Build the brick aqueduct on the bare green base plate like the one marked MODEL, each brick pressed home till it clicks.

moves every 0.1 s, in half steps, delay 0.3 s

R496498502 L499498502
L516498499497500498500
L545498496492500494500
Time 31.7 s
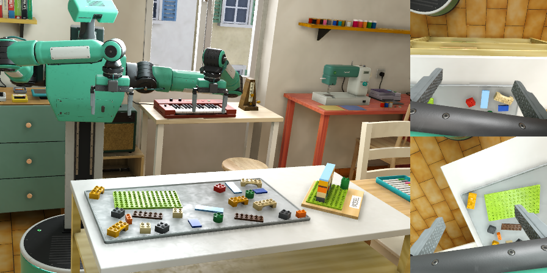C517 R429612659499600500598501521110e338570669 L514621732500600501598500521110e540606811

R499498502 L572498493489502492500
L590500491490502490500e495514521
L599500490490500490500e495508514
L601500489490500490500
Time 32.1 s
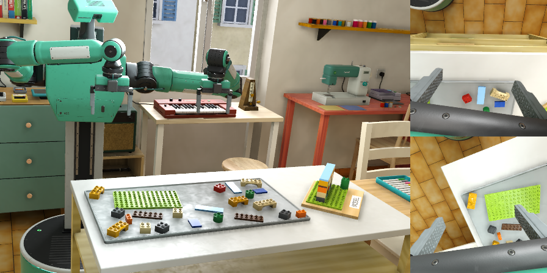C517 R429612659499600500598501521110e338570669 L523621731503600496598498521110e539609813

L603500488488502489500
L603500488488502489500
L601500489488500489500
L601498489488500489500
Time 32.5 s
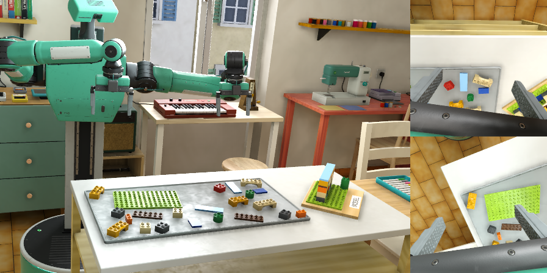C517 R429612659499600500598501521110e338570669 L544621728509599489598493520110e538611816

L601498487488502489500
L601498487490502490500
L603500488488500489500
L601500489488500489500
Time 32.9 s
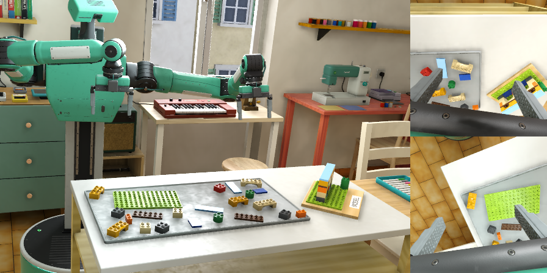C517 R429612659499600500598501521110e337570669 L566622725515597481597489520110e538612816

L590498491488502489500
L576496491488502489500
L546496494491500491500
L520496497
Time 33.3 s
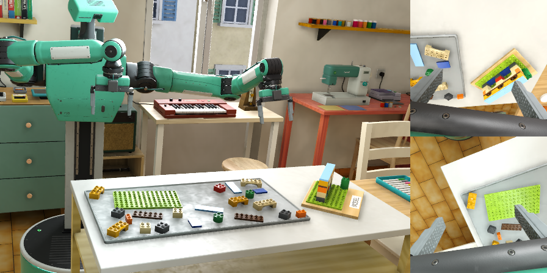C517 R429612659499600500598501521110e337570669 L587623722521594473597485520110e539609814

hold
hold
hold
hold
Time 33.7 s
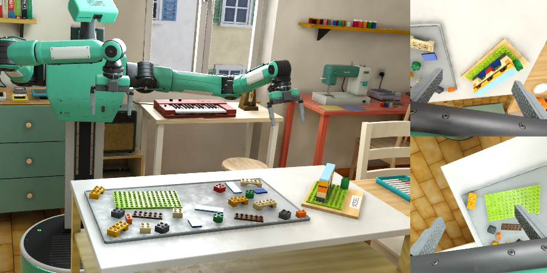C517 R429612659499600500598501521110e337570669 L593623721524592470596482520110e539609813

hold
L495494504
hold
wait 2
B500501499
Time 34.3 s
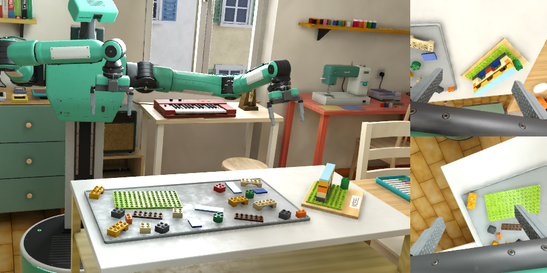C517 R429612659499600500598501521110e337570669 L593622721524592469596482521110e539609813

B503506490
B509514474
B516524456
B522532443
B525536436
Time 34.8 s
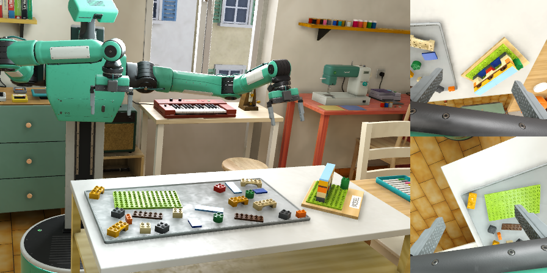C517 R428612658499600500598501519110e336570670 L593622717523592469597482519110e543609807

B525536435
B522533440
B517525453
B511516468
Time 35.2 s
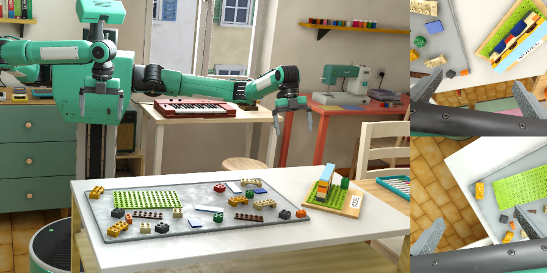C517 R420612644499600501600501503110e331570672 L593623675517592466598482502110e558609770

hold
hold
hold
hold
